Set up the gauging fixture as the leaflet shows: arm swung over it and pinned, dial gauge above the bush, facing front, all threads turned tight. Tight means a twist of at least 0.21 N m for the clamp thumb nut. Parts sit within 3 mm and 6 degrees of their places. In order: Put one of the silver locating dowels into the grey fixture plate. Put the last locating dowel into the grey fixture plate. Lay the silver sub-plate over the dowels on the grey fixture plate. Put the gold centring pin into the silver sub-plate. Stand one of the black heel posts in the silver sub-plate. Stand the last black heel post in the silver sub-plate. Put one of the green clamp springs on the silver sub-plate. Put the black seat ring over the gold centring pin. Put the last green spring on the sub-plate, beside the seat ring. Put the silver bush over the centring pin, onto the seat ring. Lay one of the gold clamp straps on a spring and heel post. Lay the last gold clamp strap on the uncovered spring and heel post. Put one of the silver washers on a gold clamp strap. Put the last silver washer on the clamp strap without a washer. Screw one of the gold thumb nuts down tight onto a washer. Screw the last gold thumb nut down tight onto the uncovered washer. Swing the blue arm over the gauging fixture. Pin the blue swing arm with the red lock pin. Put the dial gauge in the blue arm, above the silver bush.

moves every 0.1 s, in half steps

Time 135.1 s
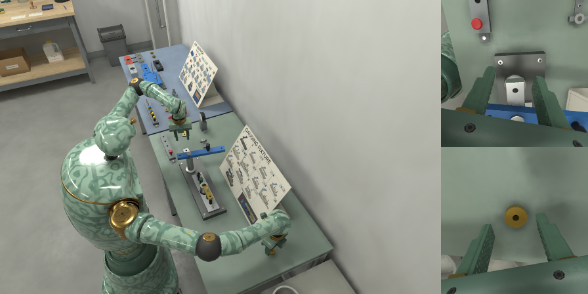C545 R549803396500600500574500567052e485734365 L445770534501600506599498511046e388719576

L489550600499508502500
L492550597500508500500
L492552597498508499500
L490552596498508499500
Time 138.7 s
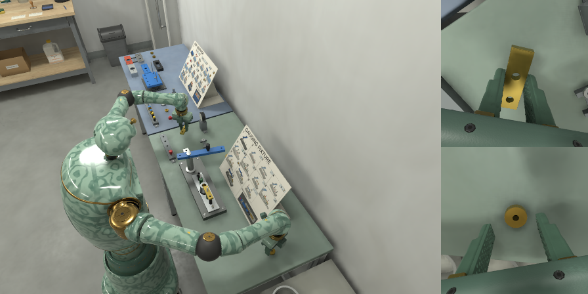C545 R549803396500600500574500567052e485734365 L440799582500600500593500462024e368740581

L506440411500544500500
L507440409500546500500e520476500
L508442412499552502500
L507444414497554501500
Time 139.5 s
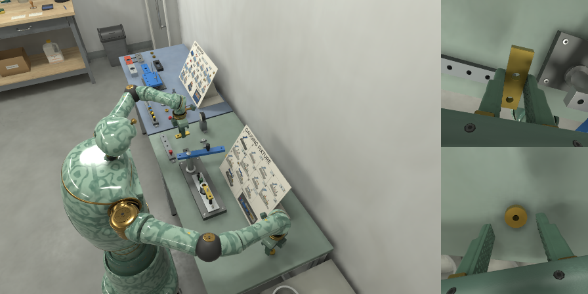C545 R549803396500600500574500567052e485734365 L443776545500600500541500409024e380731580

L508444412500554500500
L506444411498554499500
L508446412498554499500
L513454412498554499500
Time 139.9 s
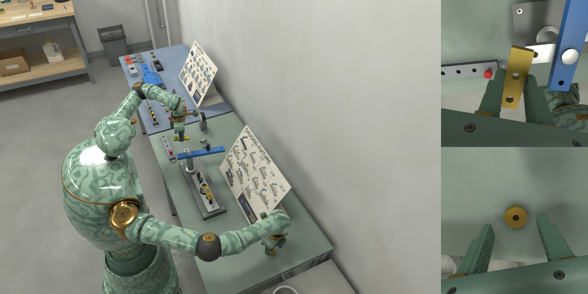C545 R549803396500600500574500567052e485734365 L445764526500600500502500400024e392725575

L518462414500554500500
L526474417500554500500
L531486420498554499500
L539500421498554499500
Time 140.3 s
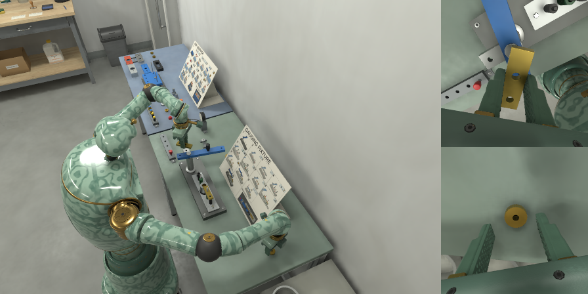C545 R549803396500600500574500567052e485734365 L451760509500600500462500407024e408721566

L547512422498554499500
L555528424498554499500
L559538425498552499500
L555548435499552497500
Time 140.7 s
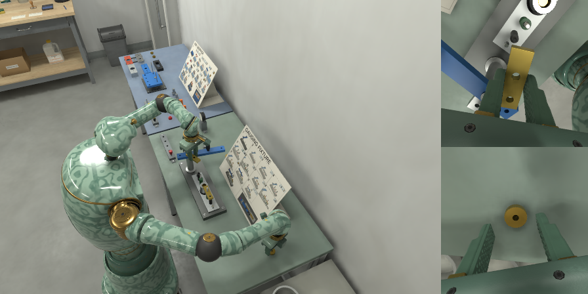C545 R549803396500600500574500567052e485734365 L464766493499600500429499430024e424728553

L543554447497552497500
L529562465497552497500
L518562479499550497500
L508542492501532498500
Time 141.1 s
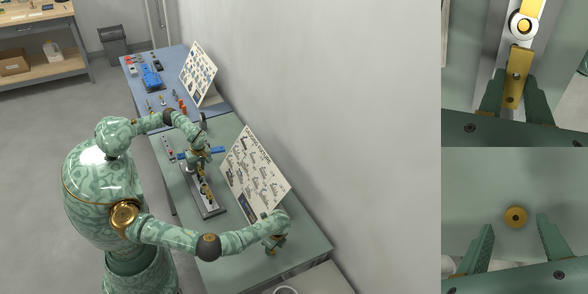C545 R549803396500600500574500567052e485734365 L469779486499600500408500460024e431743544

hold
hold
hold
L498500499
L500504500
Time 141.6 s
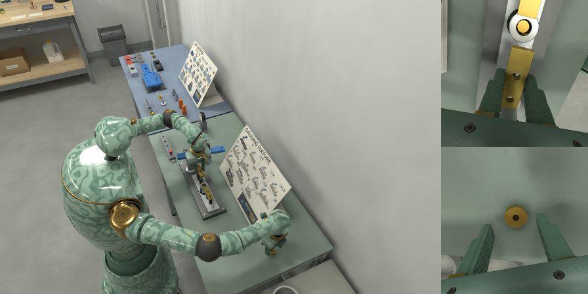C545 R549803396500600500574500567052e485734365 L469780486500600500408500462024e431745544

L500508500
L500510500497498501500
L500510500
L500508500500498500500
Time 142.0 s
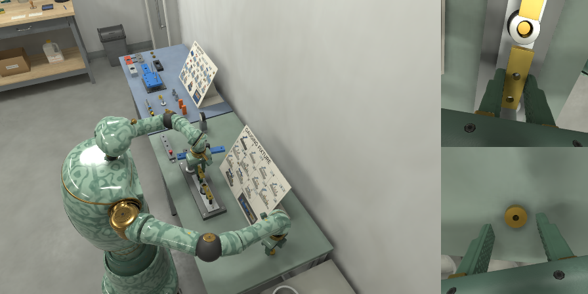C545 R549803396500600500574500567052e485734365 L470782486499600499408499461024e431747544

L498506499
L498504499
L498506499
L500508500
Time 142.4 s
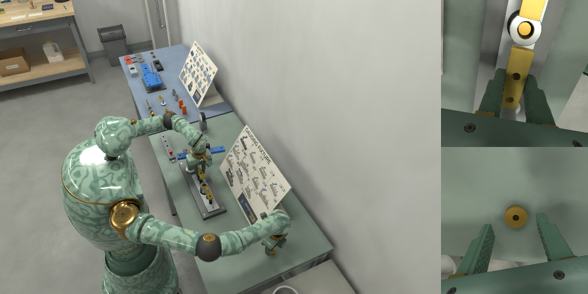C545 R549803396500600500574500567052e485734365 L470784486499600500408499461024e431748543

L500508500
L500508500
L500510500
L500510500
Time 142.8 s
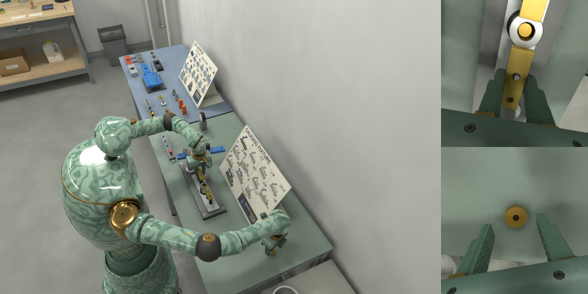C545 R549803396500600500574500567052e485734365 L470786486499600500408499461024e431750543

L499508502
L499506502
L500506500
L500506500
